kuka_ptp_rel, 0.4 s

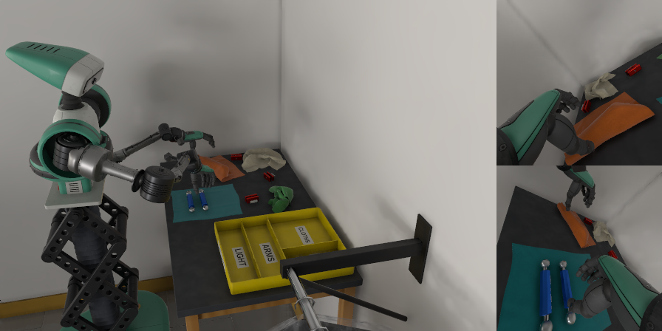R joints 75 29 -96 101 56 -45 28, 434 62 81, -1 0 -100, 57 82 0, 45, tips 15 17 124, 21 77 125, 4 77 125, -12 77 121, -27 80 109. L joints -7 12 9 122 -6 -55 21, 485 346 111, 39 14 -91, -85 -31 -42, 75, tips 15 -3 125, 21 -91 126, 4 -93 125, -12 -93 122, -27 -94 107. Torso joints 345. Base. Camera 329 -1633 1069, 16 87 -47, 98 -19 -3

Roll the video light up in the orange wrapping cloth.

R: PTP_REL {A1 0.06, A2 0.03, A3 0.03, A4 0.08, A5 0.02, A6 -0.06, A7 0.02}
R: GRIP(44.9)
L: PTP_REL {A1 5.17, A2 0.12, A3 -6.55, A4 -7.35, A5 -13.89, A6 -1.26, A7 13.88}
L: GRIP(61.8)
L: SET_thumb({thumb_x 0.6, thumb_y -4.9, thumb_z 0.2})
L: SET_index({index_x 0.0, index_y 1.9, index_z 0.3})
L: SET_middle({middle_x 0.0, middle_y 0.3, middle_z 0.0})
L: SET_ring({ring_x 0.0, ring_y 1.9, ring_z 0.1})
L: SET_little({little_x 0.4, little_y 6.6, little_z 2.9})
